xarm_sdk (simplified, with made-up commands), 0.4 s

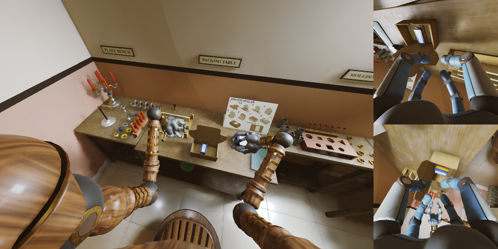R 650 -194 1013, 24 64 -73, -83 52 19, 43, tips 0 -31 179, 31 0 179, 0 31 179, -31 0 179. L 647 204 1021, 30 -42 -86, -56 65 -52, 44, tips 0 32 179, 32 0 179, 0 -31 179, -32 0 179. Base. Camera 107 19 1755, 64 16 -75, 24 -97 0
right.set_servo_cartesian([650.3, -193.6, 1012.7, 165.6, 41.5, -131.8])
right.set_gripper_position(185)
right.move_thumb(0.0, -31.2, 178.7)
right.move_index(30.5, -0.1, 178.9)
right.move_middle(0.1, 31.0, 178.9)
right.move_ring(-30.7, 0.2, 178.9)
left.set_servo_cartesian([647.5, 204.2, 1021.1, -148.9, -2.3, -140.4])
left.set_gripper_position(190)
left.move_thumb(0.0, 32.0, 178.7)
left.move_index(31.7, -0.2, 179.0)
left.move_middle(0.2, -31.4, 179.0)
left.move_ring(-31.6, -0.1, 178.8)
base.move(0.0, 0.0, 0.0)

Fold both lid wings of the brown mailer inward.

right.set_servo_cartesian([721.0, -186.2, 999.9, 154.6, 38.4, -131.2])
right.set_gripper_position(193)
right.move_thumb(0.0, -32.2, 178.7)
right.move_index(31.7, -0.1, 178.9)
right.move_middle(0.1, 32.2, 178.9)
right.move_ring(-31.8, 0.2, 179.0)
left.set_servo_cartesian([712.6, 182.3, 1009.1, -152.2, -10.2, -141.8])
left.move_thumb(0.0, 32.2, 178.7)
left.move_index(31.3, -0.4, 178.4)
left.move_middle(0.2, -31.5, 178.9)
left.move_ring(-31.8, -0.2, 178.7)
